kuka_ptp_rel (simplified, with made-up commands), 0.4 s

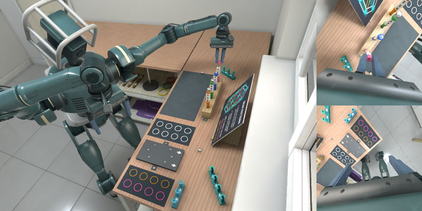R joints 133 13 -101 79 -49 98 -115, 416 -17 1100, 0 0 -100, 0 -100 0, 110. L joints 82 100 -65 68 101 -107 -65, 274 661 946, 13 -24 -96, -60 -79 11, 17. Torso joints 272. Base. Camera 955 -133 1638, -63 35 -69, 59 80 -13

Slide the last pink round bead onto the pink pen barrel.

L: PTP_REL {A1 -0.31, A2 0.44, A3 -0.97, A4 0.56, A5 0.69, A6 1.11, A7 -0.03}
L: GRIP(0.0)
